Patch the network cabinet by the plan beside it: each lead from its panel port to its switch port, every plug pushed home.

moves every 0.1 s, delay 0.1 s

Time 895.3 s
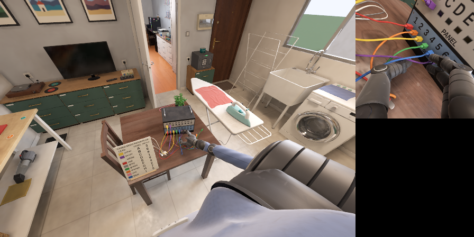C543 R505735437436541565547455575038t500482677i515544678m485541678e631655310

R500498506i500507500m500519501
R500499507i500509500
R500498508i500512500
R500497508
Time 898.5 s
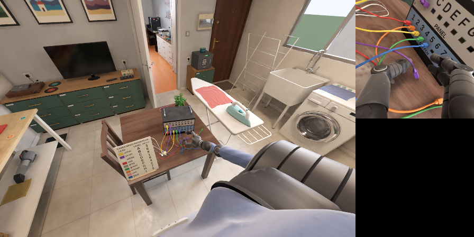C543 R515733432436541565547454576042t500482677i515547678m485546678e639649306

hold
hold
hold
hold
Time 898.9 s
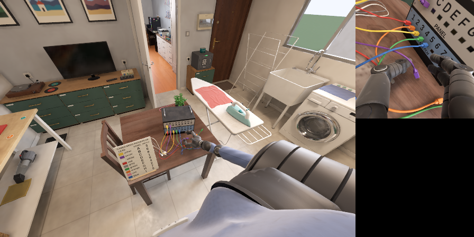C543 R515733432436541565547454576042t500482677i515547678m485546678e639649306

hold
hold
R501502499
R502506499
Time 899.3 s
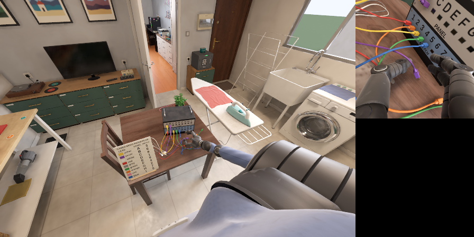C543 R515734432436541565547454576042t500482677i515547678m485546678e639649306

R502508500
R502508499e498501502
R504504495
R506500490
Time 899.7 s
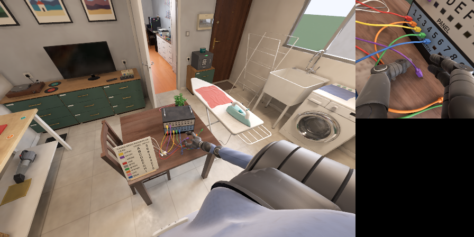C543 R516737432436541565546454576042t500482677i515547678m485546678e639650306

R508498487
R508498487
R508498488
R507498488
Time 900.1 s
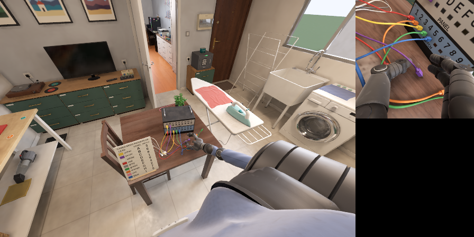C543 R520737427436541565547454576042t500482677i515547678m485546678e642648303

R507492491
R507486493
R507483495
R506484495
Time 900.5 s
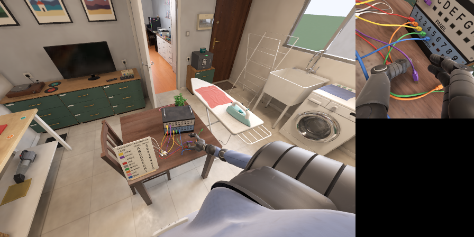C543 R523733424436541565547454576042t500482677i515547678m485546678e646644301

R504489497
R502493499
hold
hold
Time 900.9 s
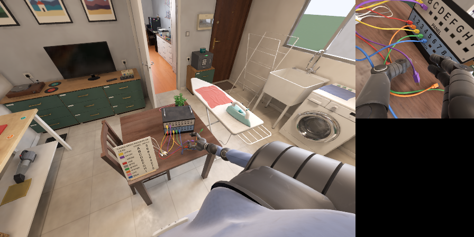C543 R524730424436541565547454576042t500482677i515547678m485546678e648642301

hold
hold
hold
hold
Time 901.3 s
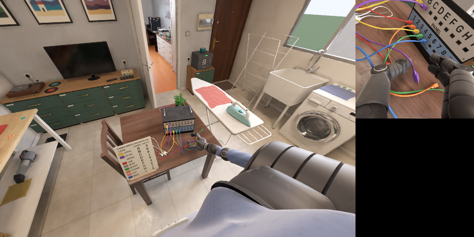C543 R524730424436541565547454576042t500482677i515547678m485546678e648642301

hold
R509498501e505493503
R519497503e509487504
R524497504
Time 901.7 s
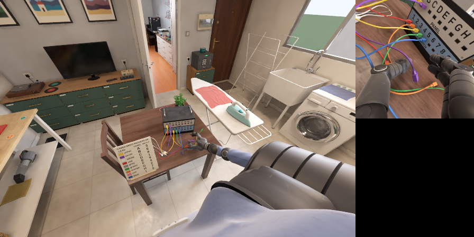C543 R528730424436541565547454575042t500482677i515547678m485546678e650639301

R523497504
R523497504
R523497505500501500500
R523500505498504498500
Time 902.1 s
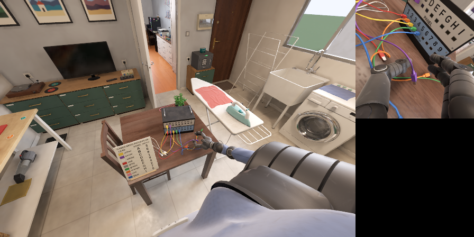C543 R538730427436541565547454575042t500482677i515547678m485546678e654634301

R523503505495508496500
R523503506494510495500e505493501
R521504505494511495500e503495502
R513503502493512494500
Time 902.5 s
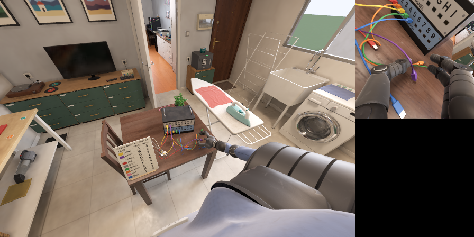C543 R548732430447550569554457573042t500482677i515547678m485546678e656631301

R504502500491514493500
R500500498491515492500
R499500497491515492500
R499500498491515493500
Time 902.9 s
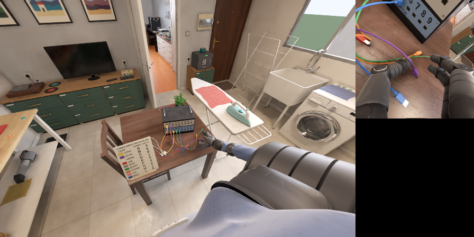C543 R550734430467564570564460566042t500482677i515547678m485546678e654634301

R499500499491515493500
R499501498491514492500
R499501498490514492500e482517511
R499500499490515492500
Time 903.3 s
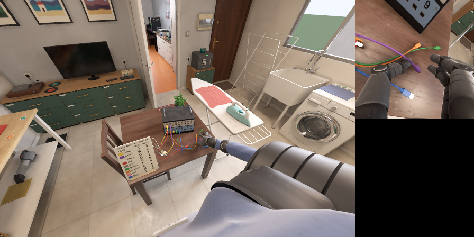C543 R550735429489575565572461557042t500482677i515547678m485546678e648641304

R499500499491515492500
R499501498491515492500
R500501499490515492500e458541501
R499501499490515492500
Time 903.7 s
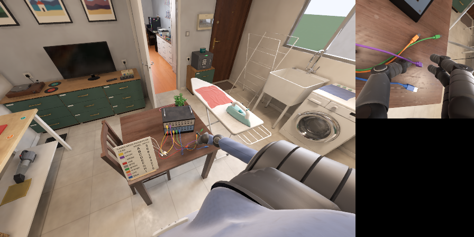C543 R551737429510583555579460545042t500482677i515547678m485546678e635654305

R499501500490515492500
R499502499490515493500
R499502497491514493500
R500501493494509495500
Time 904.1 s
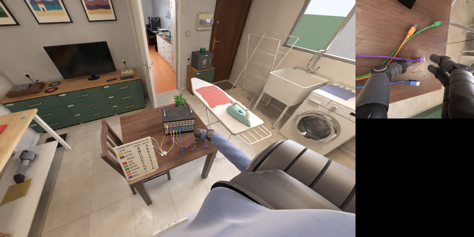C543 R553738428528587540584457534042t500482677i515547678m485546678e610673302

R502499489
R506499486
R506498486
R503491490
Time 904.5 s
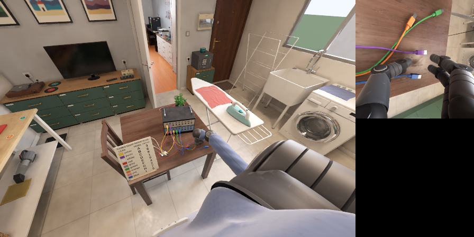C543 R555738424531587537584456533042t500482677i515547678m485546678e609675297

R501483494
R501480496
R500482496
R500487497
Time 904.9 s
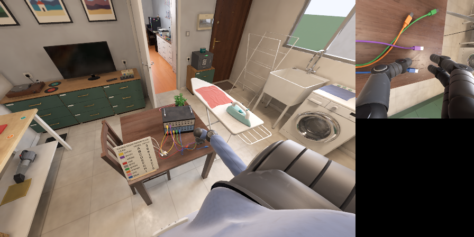C543 R555731422531588537584457533042t500482677i515547678m485546678e604679292

R500493498
hold
hold
hold
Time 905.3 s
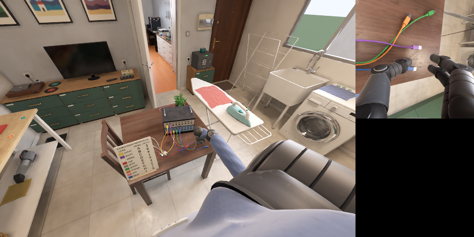C543 R555730422531587537584456533042t500482677i515547678m485546678e603679292

hold
Rt500486500i500487501m500487501
Ri500489502m500481497
Rt500485500i500489502m500481497
Rt500488499i500488500m500481495
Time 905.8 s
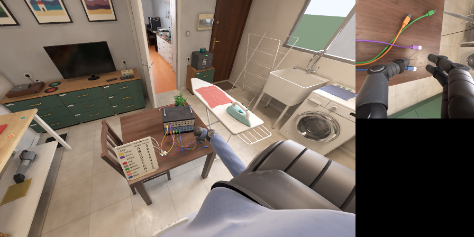C543 R555729422531587537584456533042t500470677i515538679m485532677e603679292

Ri500487499m500482494
Rt500495500i500486499m500483494
Rt500498500i500487498m500483492
Ri500491499m500484491
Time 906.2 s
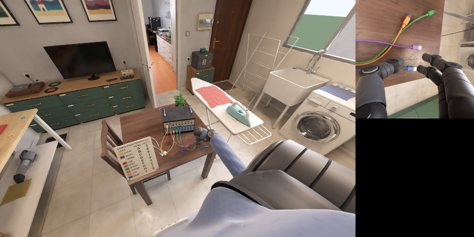C543 R555729422531587537584456533034t500461677i515523679m485512671e603679292

Rm500484491
Rm500485490
Rm500486489
Rm500487489
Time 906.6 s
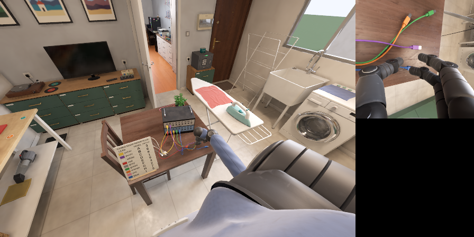C543 R555729422531587537584456533022t500460677i515517678m485493659e603679292

R500496499500499499500m500487488
R499487500497495496500m500488487
R499478501495489493500m500491489e468513502
R498481501492483490500m500495491e467513505
